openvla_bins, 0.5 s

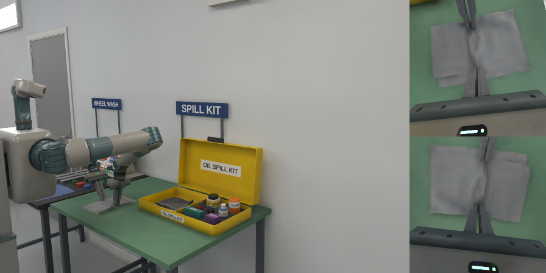R -502 384 1928, -18 93 33, 67 -13 73, 6. L -606 369 2018, 33 93 -14, -67 13 -73, 3. Base. Camera 697, -1 -99 -16

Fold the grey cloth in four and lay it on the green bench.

126 86 121 128 128 129 1 128 86 121 128 128 128 0 128 128 128
